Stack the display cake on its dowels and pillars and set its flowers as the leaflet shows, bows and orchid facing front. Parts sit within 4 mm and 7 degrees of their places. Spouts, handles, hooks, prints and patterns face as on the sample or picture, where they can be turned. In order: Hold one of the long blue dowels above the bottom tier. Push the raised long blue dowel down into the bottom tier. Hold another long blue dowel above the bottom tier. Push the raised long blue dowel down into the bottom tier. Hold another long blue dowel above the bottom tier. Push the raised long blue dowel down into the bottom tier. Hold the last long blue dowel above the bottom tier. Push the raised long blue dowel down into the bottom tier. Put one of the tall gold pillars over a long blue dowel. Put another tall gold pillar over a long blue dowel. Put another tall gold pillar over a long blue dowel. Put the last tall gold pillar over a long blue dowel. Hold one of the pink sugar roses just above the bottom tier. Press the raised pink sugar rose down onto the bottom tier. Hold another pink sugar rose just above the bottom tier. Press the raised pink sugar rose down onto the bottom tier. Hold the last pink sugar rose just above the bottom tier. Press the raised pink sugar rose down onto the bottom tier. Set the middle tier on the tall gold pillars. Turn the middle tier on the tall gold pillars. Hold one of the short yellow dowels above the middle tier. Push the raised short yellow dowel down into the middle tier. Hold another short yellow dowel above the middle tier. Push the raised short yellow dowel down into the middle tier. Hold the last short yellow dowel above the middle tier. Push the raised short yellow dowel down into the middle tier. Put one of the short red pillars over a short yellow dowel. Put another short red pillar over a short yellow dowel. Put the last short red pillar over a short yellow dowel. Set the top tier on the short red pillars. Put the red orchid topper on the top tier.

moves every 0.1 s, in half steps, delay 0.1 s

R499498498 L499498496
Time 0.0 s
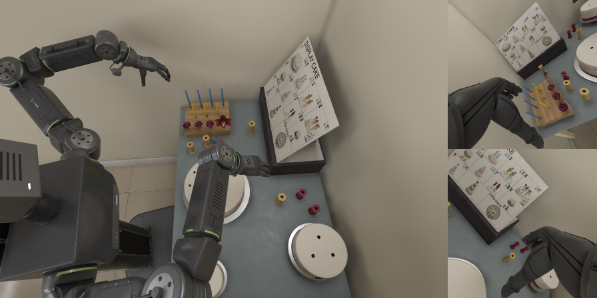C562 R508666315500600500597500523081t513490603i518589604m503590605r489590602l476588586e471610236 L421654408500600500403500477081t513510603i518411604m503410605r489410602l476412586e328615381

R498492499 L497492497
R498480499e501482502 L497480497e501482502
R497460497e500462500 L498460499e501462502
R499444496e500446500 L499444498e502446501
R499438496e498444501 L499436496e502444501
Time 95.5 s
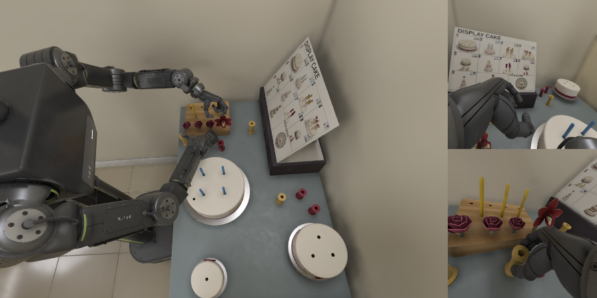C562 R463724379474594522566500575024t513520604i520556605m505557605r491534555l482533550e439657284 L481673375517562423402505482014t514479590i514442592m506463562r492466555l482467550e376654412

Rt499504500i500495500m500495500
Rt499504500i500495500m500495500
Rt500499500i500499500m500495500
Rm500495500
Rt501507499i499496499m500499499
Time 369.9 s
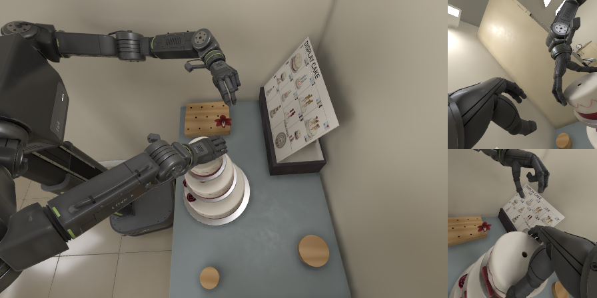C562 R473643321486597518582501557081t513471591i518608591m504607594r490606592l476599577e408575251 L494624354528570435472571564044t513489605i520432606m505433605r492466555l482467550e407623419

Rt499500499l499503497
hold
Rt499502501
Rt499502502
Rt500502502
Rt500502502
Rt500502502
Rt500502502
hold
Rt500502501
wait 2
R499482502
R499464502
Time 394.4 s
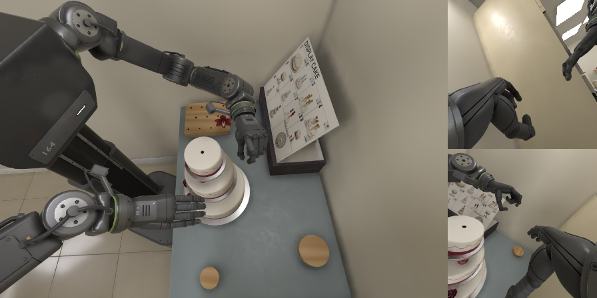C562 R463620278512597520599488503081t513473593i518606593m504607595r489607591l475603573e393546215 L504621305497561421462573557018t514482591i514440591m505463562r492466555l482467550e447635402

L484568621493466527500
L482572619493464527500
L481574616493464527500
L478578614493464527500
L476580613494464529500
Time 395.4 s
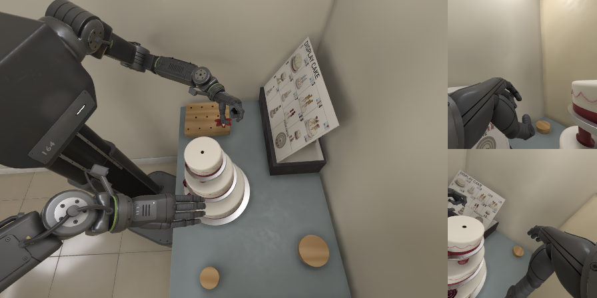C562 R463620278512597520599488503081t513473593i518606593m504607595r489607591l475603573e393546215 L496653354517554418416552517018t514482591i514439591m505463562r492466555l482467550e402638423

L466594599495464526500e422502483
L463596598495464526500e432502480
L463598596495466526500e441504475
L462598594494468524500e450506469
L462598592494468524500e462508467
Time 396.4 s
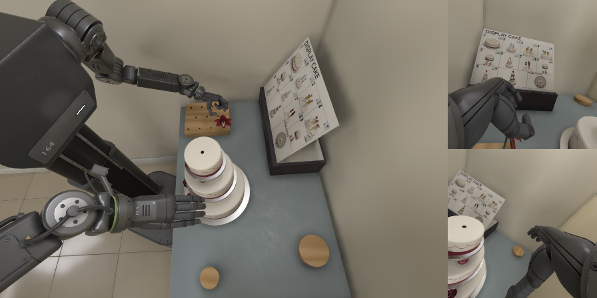C562 R463620278512597520599488503081t513473593i518606593m504607595r489607591l475603573e394546215 L482694395535557425406518470018t514482591i514439591m505463562r492466555l482467550e380641412

L470606579497476519500
L479608564497478518500
L489604543496480516500
L507580509497482513500
L516550483499486511500
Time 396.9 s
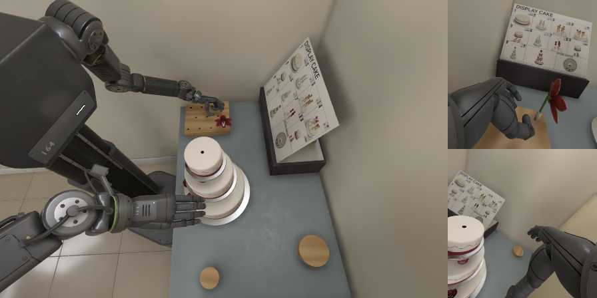C562 R463620278512597520599488503081t513473593i518606593m504607595r489607591l475603573e394546215 L477715409539558429411506455018t514482591i514439591m505463562r492466555l482467550e388647406

L516522477500492508500
L508508485501496504500
hold
hold
L498498501
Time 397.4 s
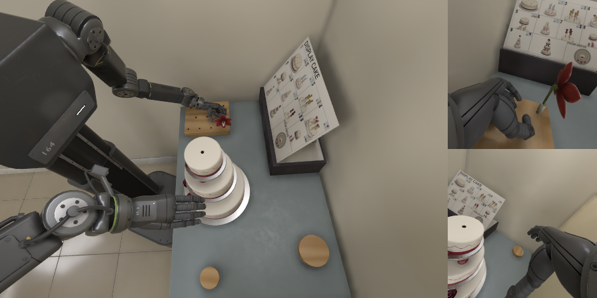C562 R463620278512597520599488503081t513473593i518606593m504607595r489607591l475603573e393546215 L479724408541560431414500449018t514482591i514439591m505463562r492466555l482467550e393649402

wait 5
L498500499
hold
hold
hold
L503498489
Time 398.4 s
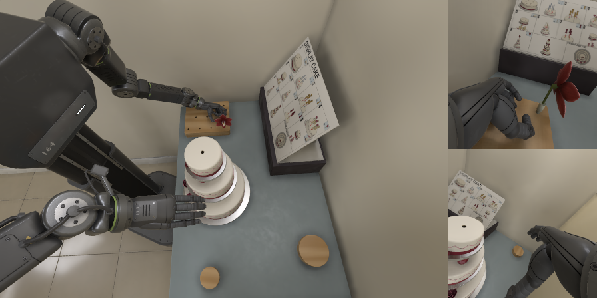C562 R463620278512597520599488503081t513473593i518606593m504607595r489607591l475603573e393546215 L479724407541560432414500449018t514482591i514439591m505463562r492466555l482467550e393649402

L510498476
L517498466
L520498461
L520500461
L517500466
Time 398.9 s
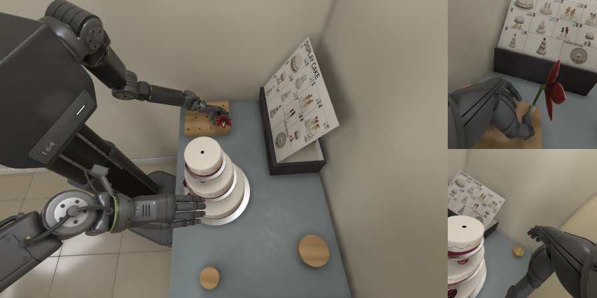C562 R463620278512597520599488503081t513473593i518606593m504607595r489607591l475603573e393546215 L482724402541560432414500449018t514482591i514439591m505463562r492466555l482467550e393650400

L512500478
L506498490
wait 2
L498498501
Lt500497500i500503500
Lt501495500i501505500
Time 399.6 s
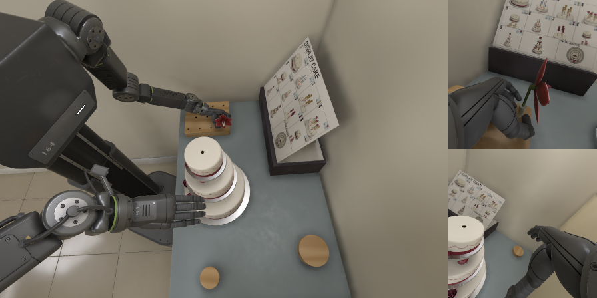C562 R463620278512597520599488503081t513473593i518606593m504607595r489607591l475603573e393546215 L484724398541560432414500449018t514482591i514439591m505463562r492466555l482467550e394650398

hold
Li501505500
Li500505500
Lt500499500i500505500
Lt500498500i500505500
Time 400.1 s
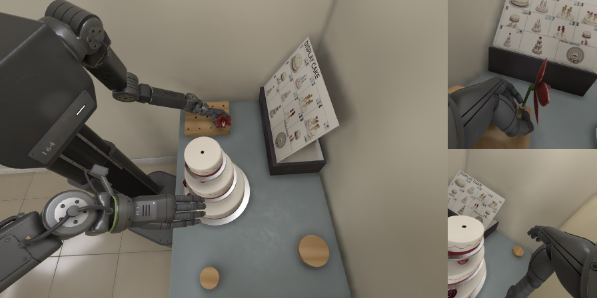C562 R463620278512597520599488503081t513473593i518606593m504607595r489607591l475603573e393546215 L484724398541560432414500449009t515476591i515447592m505463562r492466555l482467550e394650398

Lt500497500i501505500
Lt500496500i501505500
Li501505500
Lt500501499i500501499
Lt500498498i500503498m500500499r500500499l500500499
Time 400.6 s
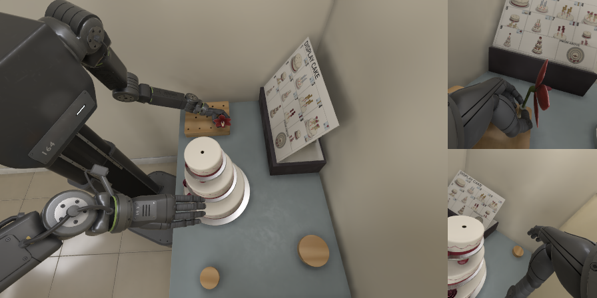C562 R463620278512597520599488503081t513473593i518606593m504607595r489607591l475603573e393546215 L484724398541560432414500449003t514474591i516452593m505463562r492466555l482467550e394650398

Lt501496497i501505496m500500497r500500497l501500498
Li501504497
Lt501495499i501505498m500500497l501500498
Lm500500497r500500498l500500498
Lr500500498l500500498
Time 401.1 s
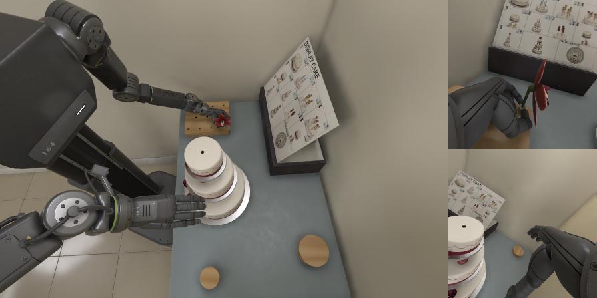C562 R463620278512597520599488503081t513473593i518606593m504607595r489607591l475603573e393546215 L484724398541560432414500449003t515473590i516453591m505463559r492466553l483467548e394650398

Lm500500497r500500498l500500498
Lt500496498r500500498l501501499
hold
hold
Ll501501501
hold
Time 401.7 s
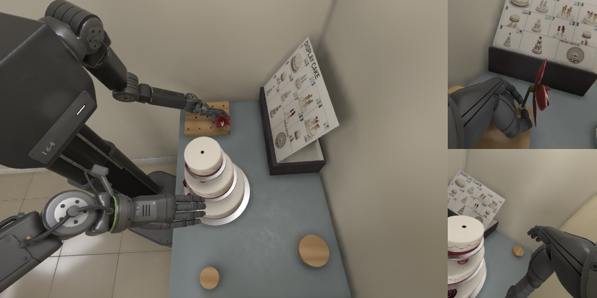C562 R463620278512597520599488503081t513473593i518606593m504607595r489607591l475603573e393546215 L484724398541560432414500449002t515473590i516453592m505463555r492467550l483468546e394650398

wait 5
L498480501e483492521
L498458501e469484536
L498444501
L503440495500502500500
L519438478500510500500
L540438458500516500500
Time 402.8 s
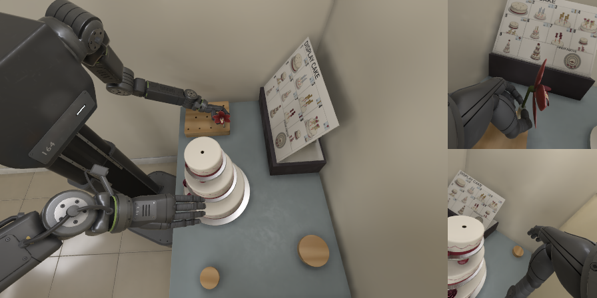C562 R463620278512597520599488503081t513473593i518606593m504607595r489607591l475603573e393546215 L484716398541561432414500449002t514473590i516453592m505463555r492467550l483468546e388647405

L563438434498524501500
L577442420498528501500
L583444410498530501500
L586446407498532501500
L586448407498534501500e633464531
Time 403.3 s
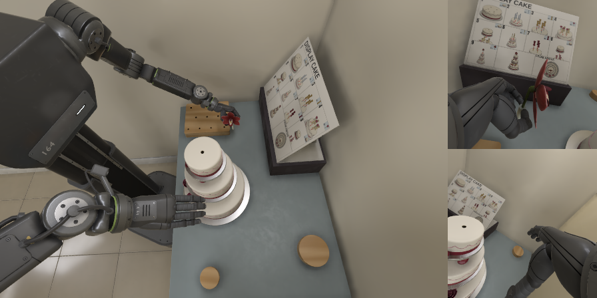C562 R463620278512597520599488503081t513473593i518606593m504607595r489607591l475603573e393546215 L497704384529560426407499463002t514473590i516453592m505463555r492467550l483468546e400640420

L586448409498536501500e634468510
L582442408500538500500e627468495
L573434406500540500500
L556420405500542500500
L538408406500544500500
